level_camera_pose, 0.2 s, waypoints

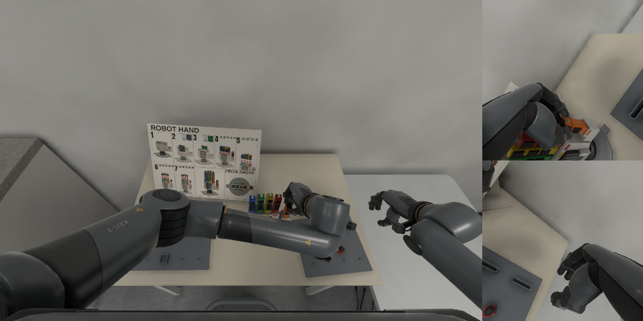R 424 623 267, 0 100 -1, 1 1 100, 33, tips 17 22 124, 26 71 125, 6 72 124, -13 40 67. L 159 630 298, -31 95 2, -8 -1 -100, 17, tips 17 -30 123, 25 -64 124, 6 -63 124, -14 -43 56. Base. Head 0 53. Camera 800, 0 79 61, 100 0 0
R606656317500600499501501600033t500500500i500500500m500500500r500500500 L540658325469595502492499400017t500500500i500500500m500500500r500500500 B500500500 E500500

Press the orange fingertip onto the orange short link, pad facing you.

Ri500499500m500499500 L539659325469595501492499400001t503474490i499513496m500513495r500501500
